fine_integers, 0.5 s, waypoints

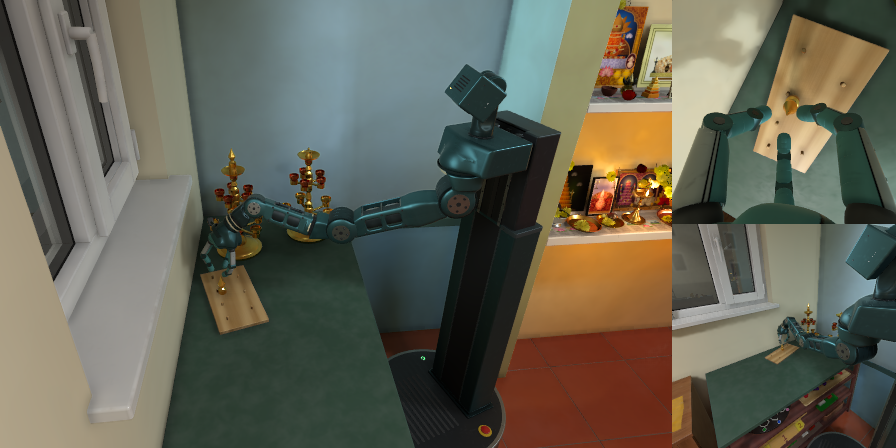R 697 -322 110, 22 -3 -97, -95 24 -23, 35, tips 0 -26 152, 23 13 152, -23 13 152. Base. Camera 947 925 1019, -40 -76 -51, -89 45 3
69675,-32161,10984,-18341,23422,-2492,3545,0,-2590,15250,2258,1303,15200,-2260,1305,15226,0,0,0

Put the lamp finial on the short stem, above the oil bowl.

69671,-32025,6020,-18348,23424,-2474,3572,0,-2605,15253,2232,1287,15206,-2264,1319,15221,2,0,4
